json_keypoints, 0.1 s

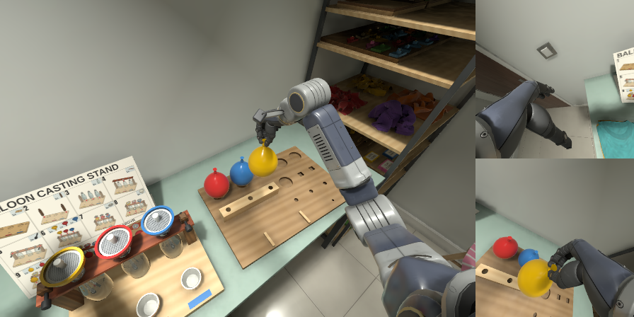R 607 -164 1121, 1 1 -100, 95 30 1, 1, tips 15 39 124, 24 57 126, 6 52 125, -10 42 56, -22 42 51. L 161 683 1244, 0 -1 -100, -60 -80 0, 96, tips 15 12 123, 21 -106 124, 4 -106 125, -13 -107 122, -28 -104 102. Base. Camera 115 -10 1547, 71 -9 -70, -13 -99 0
{"right": {"points": [605.2, -165.0, 1241.0, 596.6, -167.2, 1120.9, 617.0, -160.9, 1121.2], "thumb": [14.9, 38.5, 123.8], "index": [23.9, 57.3, 125.5], "middle": [5.6, 52.4, 124.7], "ring": [-10.2, 42.4, 55.9], "little": [-22.0, 41.8, 51.1]}, "left": {"points": [161.4, 683.9, 1364.3, 126.5, 636.9, 1244.6, 196.2, 729.6, 1244.0], "thumb": [15.1, 12.0, 123.1], "index": [21.1, -105.7, 124.2], "middle": [4.0, -106.2, 125.3], "ring": [-12.5, -106.9, 121.5], "little": [-28.1, -104.4, 102.2]}, "base": [0.0, 0.0, 0.000]}

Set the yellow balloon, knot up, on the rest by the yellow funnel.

{"right": {"points": [561.9, -133.6, 1249.4, 553.0, -136.5, 1129.3, 571.2, -128.2, 1129.5], "thumb": [16.9, 48.0, 120.7], "index": [22.1, 49.4, 122.6], "middle": [5.5, 50.6, 123.7], "ring": [-10.2, 43.3, 55.6], "little": [-21.5, 41.7, 51.2]}, "left": {"points": [161.5, 684.1, 1364.5, 126.6, 637.2, 1244.8, 196.3, 729.9, 1244.3]}}
